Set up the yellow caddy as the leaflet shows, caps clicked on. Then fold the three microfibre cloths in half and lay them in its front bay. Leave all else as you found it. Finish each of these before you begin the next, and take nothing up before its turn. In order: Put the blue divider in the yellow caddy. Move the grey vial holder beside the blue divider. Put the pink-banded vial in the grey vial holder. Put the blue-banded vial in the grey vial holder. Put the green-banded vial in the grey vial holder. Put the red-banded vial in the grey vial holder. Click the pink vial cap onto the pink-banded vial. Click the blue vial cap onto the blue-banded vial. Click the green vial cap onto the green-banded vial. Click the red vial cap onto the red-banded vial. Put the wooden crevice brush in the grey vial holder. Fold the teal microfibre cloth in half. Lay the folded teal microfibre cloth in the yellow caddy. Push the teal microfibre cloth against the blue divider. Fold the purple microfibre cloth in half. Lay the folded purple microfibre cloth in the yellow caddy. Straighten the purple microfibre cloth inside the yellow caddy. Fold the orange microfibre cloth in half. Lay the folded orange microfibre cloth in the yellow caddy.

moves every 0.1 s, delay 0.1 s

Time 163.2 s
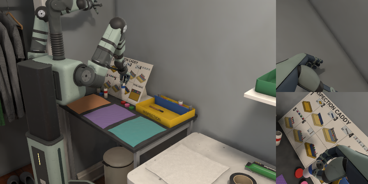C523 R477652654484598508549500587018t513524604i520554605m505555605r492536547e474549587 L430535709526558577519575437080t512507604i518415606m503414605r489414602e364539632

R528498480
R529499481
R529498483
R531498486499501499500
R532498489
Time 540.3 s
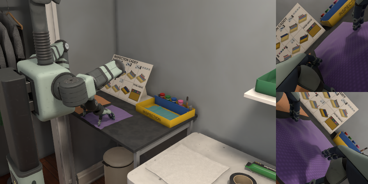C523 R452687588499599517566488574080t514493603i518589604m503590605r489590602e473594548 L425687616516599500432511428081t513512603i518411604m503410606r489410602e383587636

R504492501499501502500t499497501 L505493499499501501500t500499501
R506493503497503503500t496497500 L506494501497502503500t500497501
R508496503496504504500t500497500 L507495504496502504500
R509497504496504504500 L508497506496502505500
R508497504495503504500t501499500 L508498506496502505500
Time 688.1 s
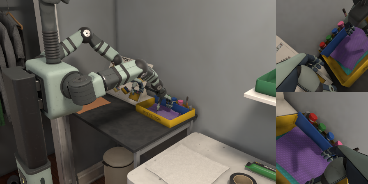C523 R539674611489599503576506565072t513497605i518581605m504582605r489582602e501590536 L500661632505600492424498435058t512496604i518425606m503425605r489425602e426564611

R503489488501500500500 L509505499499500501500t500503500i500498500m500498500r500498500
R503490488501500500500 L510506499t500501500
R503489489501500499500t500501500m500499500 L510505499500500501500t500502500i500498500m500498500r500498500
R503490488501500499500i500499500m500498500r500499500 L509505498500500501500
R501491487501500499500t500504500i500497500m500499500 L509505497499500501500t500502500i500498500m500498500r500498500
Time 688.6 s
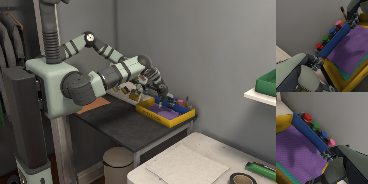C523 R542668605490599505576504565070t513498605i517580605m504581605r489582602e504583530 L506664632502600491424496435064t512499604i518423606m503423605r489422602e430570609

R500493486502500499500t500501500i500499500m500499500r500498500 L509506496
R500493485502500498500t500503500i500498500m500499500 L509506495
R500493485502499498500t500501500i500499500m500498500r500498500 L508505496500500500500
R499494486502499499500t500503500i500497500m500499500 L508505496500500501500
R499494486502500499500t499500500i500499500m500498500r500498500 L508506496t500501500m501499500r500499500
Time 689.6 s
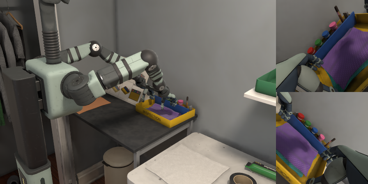C523 R543662590496599512576495565062t512502604i517577605m504577605r490577602e510574513 L517671628500599489425493435069t512501604i518420605m504420605r489420602e438582603

R499494486502500499500t500502500i500498500r500498500 L508506496499500501500
R498495485502500498500e505500483 L506506496
R496495485502500497500t500509500i500495500m500498500r500498500e504500483 L504507497
R495496485503500497500t500502500i500498500m500497500e503499485 L501509498
R494496486503500497500t500506500i500496500r500497500 L499511499
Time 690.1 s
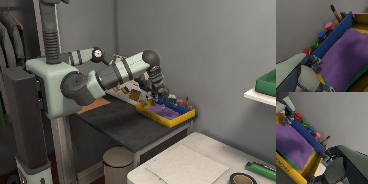C523 R543659582500599516575489565054t512507605i517573605m504575605r490575602e512571504 L522675626499599488425491435069t512501604i518420605m504420605r489420602e442590600

R495496486502500497500t500499500i500499500m500498500r500498500 L499511500
R495497486502500497500t500499500 L498512499
R495497487502500497500t500499500m500498500r500499500 L498510500
R495497489502499498500i500499500r500498500 L498508500
R496497491502499498500t500502500i500498500m500499500 L498506500
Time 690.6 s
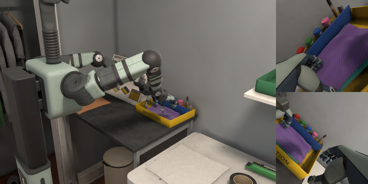C523 R541658575506598521575482564051t512507605i517571605m504572605r490572602e513570495 L522682626499599488425491435069t512501604i518420605m504420605r489420602e443596599

R497498494t500507500i500495500m500499500 L498504499
Rt500501500i501500500 L498501500
R499499500t500498500i500501500
R499499500
Rt500498500i500501500
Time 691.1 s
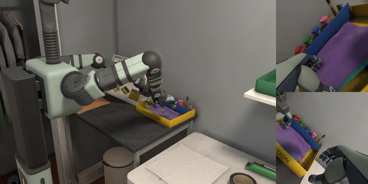C523 R541657572507597523574480564048t512509605i518570605m504571605r490571602e513569492 L522683626499599488425491435069t512501604i518420605m504420605r489420602e443598599

hold
hold
L497499500
R498499501 L496498500
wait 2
L498499500
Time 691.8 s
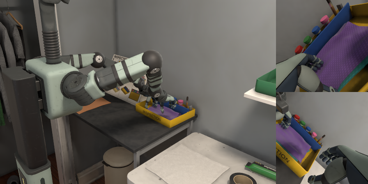C523 R541657573507597522574480564050t512508605i518570605m504571605r490571602e513569492 L521683626499599488425491435069t512501604i518420605m504420605r489420602e443597599

hold
hold
L498500500
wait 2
L498500499
hold
L498500500
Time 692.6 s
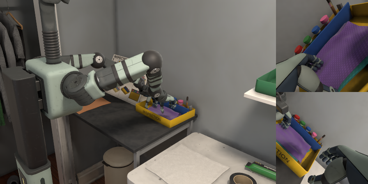C523 R541657573507597522574480564050t512508605i518570605m504571605r490571602e513569492 L522684626499599488425491435069t512501604i518420605m504420605r489420602e443598599

hold
L497500500
hold
L498500501
L500500502
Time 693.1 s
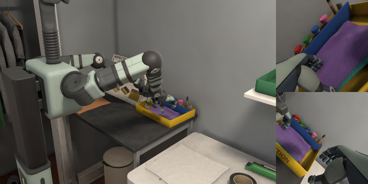C523 R541657573507597522574480564050t512508605i518570605m504571605r490571602e513569492 L521684626499599488425491435069t512501604i518420605m504420605r489420602e443598599

L501500502
L500500502
L500499502
L500499502
L500500502
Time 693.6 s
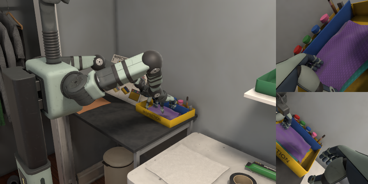C523 R541657573507597522574480564050t512508605i518570605m504571605r490571602e513569492 L523685627499599488425491435069t512501604i518420605m504420605r489420602e443601598

L501500503
L500500502
L500499502
L500499502
L500500502
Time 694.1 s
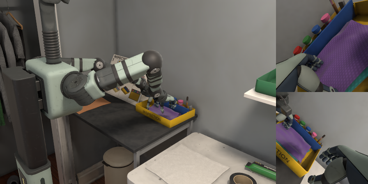C523 R541657573507597522574480564050t512508605i518570605m504571605r490571602e513569492 L524685629499599488425491435069t512501604i518420605m504420605r489420602e443605597

hold
hold
hold
R498499501t500498500i500502500m500501500r500502500 L497496500
R497500503499501501500 L496493499
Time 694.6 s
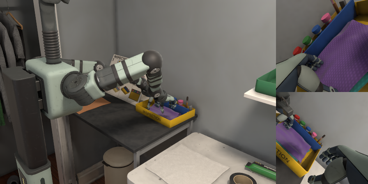C523 R541657573507597522574480564050t512508605i518570605m504571605r490571602e513569492 L525685630499599488425491435069t512501604i518420605m504420605r489420602e443609596

R497501505498501502500t500495500i500505500m500504500r500505500 L495490499
R496501506498500502500t500498500i500502500m500502500r500502500 L495487500t500501500i500499500r501499500
R495502507497500502500t500496500i500504500m500505500r500504500 L494485499
R495503507497501502500t500498500i500502500m500502500r500501500 L491484499
R495504507496501502500t500495500i500505500m500505500r500505500 L488485500
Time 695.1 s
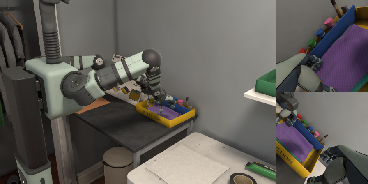C523 R539659576503598518575485564059t512504605i518575605m504575605r490576602e512569496 L524679629499599488425491435071t512502604i518419605m504420605r490419603e443600598

R494504508496500502500t500498500i500502500m500502500r500502500 L487486501500500499500m500499500
R494504508497500502500t500495500i500504500m500505500r500505500 L487487499
R494504507498500502500t500498500i500502500m500502500r500502500 L486486500
R495504507498500502500t500496500i500504500m500504500r500504500 L487486500501500499500
R495504507498500502500m500502500r500502500 L487487500t501501500i500499500r500499500
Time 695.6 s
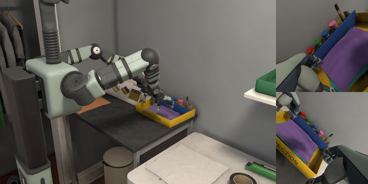C523 R537662579499599513576492565069t512499605i518580605m504580605r490580602e511569504 L518672629500599488425493435071t512502604i518419605m504419605r490419603e439586603

R494504507498500502500t501497500m500503500r500503500 L486488500
R494504507498500501500i500502500r500502500 L485489501m500499500r500499500
R494504507498500501500m500502500 L483492502
R494504507498500501500t500498500i500502500m500502500r500502500 L483493502r500499500
R494504507498500501500 L483493502
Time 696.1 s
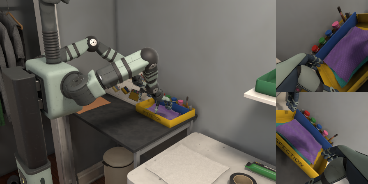C523 R534664583496600509576497565076t513495605i518584605m504584605r490584602e510571510 L510667630501599489425493435073t513503604i518418605m504418605r490418603e435576606

R495504507498500502500t500498500i500501500m500502500r500502500 L483494502t500501500m500499500
R495504507 L483494502
R495505507499500501500i500501500r500501500 L483494502i500499500r500499500
R496506505498500501500 L483494502
R496507504498500502500t500499500m500501500r500501500 L483493502m500499500
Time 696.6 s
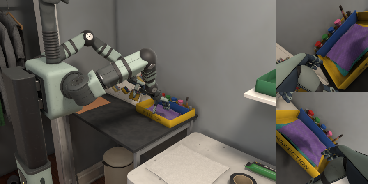C523 R532668587493600505576502565080t513493604i518586605m504586605r489586602e509573515 L502664631501599489424494435075t513504604i518417605m504417605r490417603e429569610

R497507504 L482493502
R497508504499500501500t500499500i500501500m500501500r500501500 L483494502t500501500r500499500
R497508504499500501500 L483495503
R497508503499500501500t500499500m500501500r500501500 L483496504i500499500m500499500
R497507503499500501500 L483497506
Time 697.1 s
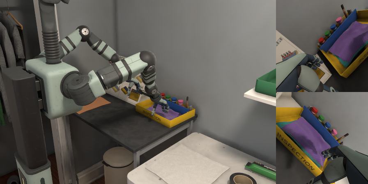C523 R531672589490599503576506565080t513492604i518587605m504587605r489587602e508576519 L493661632501599489424493435076t513505604i518417605m504416605r490416603e423563613

R497508503499500501500 L483498506t500501500r500499499
R498508502 L484498507
R499508501500500501500 L484498507i500499500m500499500
R499509500 L484498506r500499500
R499509499 L484498506
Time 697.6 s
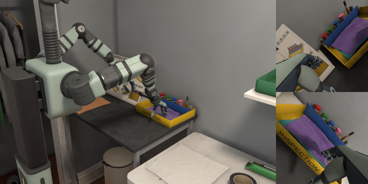C523 R530677591488599502576508565080t513491604i518587605m504587605r489588602e508579522 L485660636501599489424493435079t513506604i518415605m504415605r490415602e417559616

R499509499 L484498506t500501500
R499509499 L484498506
R499508499 L485499506
R499506500 L487499504
R499505499 L490499502
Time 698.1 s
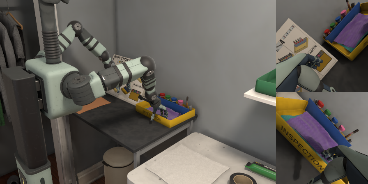C523 R530682591488599502576508565080t513491604i518587605m504587605r489588602e508583523 L477660640501599489424493435080t513507604i518415605m504415605r490414602e411557619

R500503499 L492499501
R500501499
R499500499
hold
hold
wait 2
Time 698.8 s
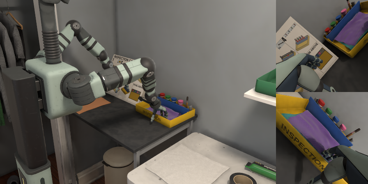C523 R530684591488599502576508565080t513491604i518586605m504587605r489588602e508585524 L474659640501599489424493435080t513507604i518415605m504415605r490414602e408556620

L500500499
R500499499
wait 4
R499500499
hold
R499500499
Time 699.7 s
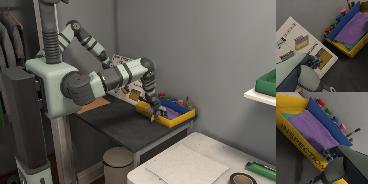C523 R530684591488599502576508565080t513491604i518587605m504587605r489588602e509585524 L474660640501599489424493435080t513507604i518415605m504415605r490414602e409556620

R499500499
R499501499
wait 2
R499500499
R499501499
R500501500
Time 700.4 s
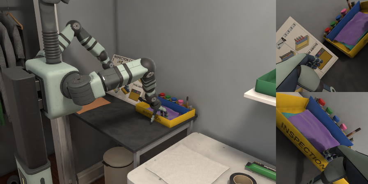C523 R530684591488599502576508565080t513491604i518587605m504587605r489588602e509585524 L474660640501599489424493435080t513507604i518415605m504415605r490414602e409556620

R501501500
R502501501
R502500502
R502500502m499503500 L500500499
R502501502
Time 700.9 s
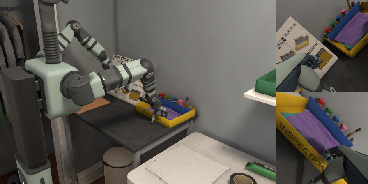C523 R531685592489599502576507565080t513491604i518587605m504586605r489588602e508586525 L474660640501599489424493435080t513507604i518415605m504415605r490414602e409557620

R502500501
R502500501m500504500
R503501502
R502500502m500503499
R502500501
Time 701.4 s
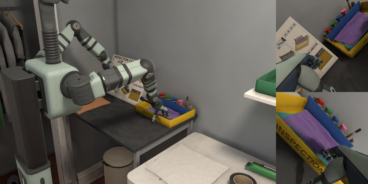C523 R532685593489599502576507565080t513491604i518586605m503587606r489588602e508587525 L474660640501599489424493435080t513507604i518415605m504415605r490414602e409557620

R503500502m500503499
R503500502
R502500501
R501500500
R500500500m500502500
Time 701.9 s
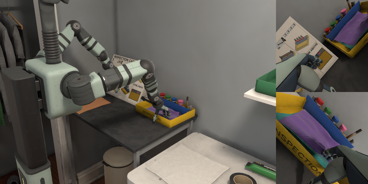C523 R534685594489599502576508565080t513491604i518586605m503588605r489588602e508587526 L475660640501599489424493435080t513507604i518415605m504415605r490414602e409557620

hold
hold
R499496499m500502501
R499493499
R499489499
R498485498t500501500m500498500
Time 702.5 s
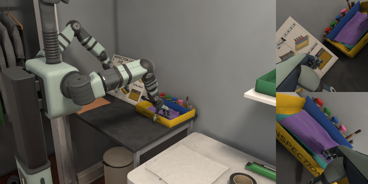C523 R534684594488599502576508565080t513491604i518586605m503590605r489588602e508586526 L475660640501599489424493435080t513507604i518415605m504415605r490414602e409557620

R498482496501500499500m500497500
R498480494502500498500t500502501i500499500m500498500r500499500
R498480492503500498500m500501500r500498500
R499481490503500497500t500508502i500498501m500499500r500496500
R500481489504500496500t500502500i500503499r500499500
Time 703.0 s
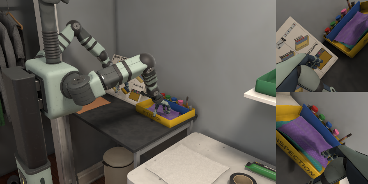C523 R533674592491599505576504565080t513493604i518583606m503588606r489587602e508579522 L475660640501599489424493435080t513507604i518415605m504415605r490414602e409556620

R500482489505500496500t500503500i500500499m500496500r500497500
R500486486505499496500i500498499m500496500r500497500
R501491482505499495500t500502500i500496500m500496500r500495500
R502493479505499495500i500497500m500495500
R502494479505499495500t500503500m500499500r500496500
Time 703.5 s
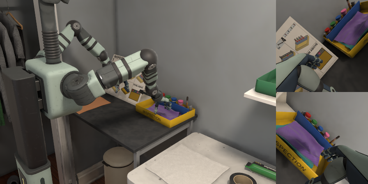C523 R534666585499599513575492565072t513498605i518581605m503584605r489582602e510572511 L475660640501599489424493435080t513507604i518415605m504415605r490414602e409557620

R502494479505500495500t500515501i500492501m500497500
R502494480505500495500t500501500i500498500r500498500
R502494482505499495500t500500499i500498500m500495500r500498500
R501496484504499496500t500500499m500499500r500498500e505505478
R500497488503500497500t500515499i500493500m500496500
